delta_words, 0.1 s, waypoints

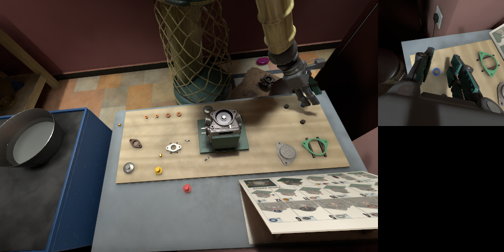R 412 596 425, 63 71 -32, -46 0 -89, 40. Camera 670, -9 87 48, 99 10 0

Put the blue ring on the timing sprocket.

R right 1 down 19 tipaway 0
